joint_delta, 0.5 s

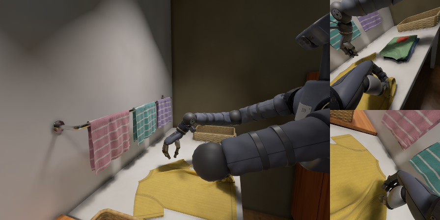R joints 62 28 -65 81 56 -60 12, 640 -75 82, 0 -1 -100, 81 59 0, 17, tips 15 31 124, 21 63 125, 4 63 125, -12 64 122, -27 66 109. L joints 74 19 -115 127 9 -67 106, 350 -82 42, 2 -29 -96, -87 48 -16, 0, tips 16 -44 122, 18 -58 126, 4 -56 125, -12 -51 121, -28 -53 109. Torso joints 666. Base. Camera 313 712 492, 41 -89 -18, -91 -41 -3

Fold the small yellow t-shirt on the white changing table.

R492556536440704508169511t500495500i500505500m500506500r500505500l500506500 L520373519408651426432500t503477488i501520492m500508496l500500500
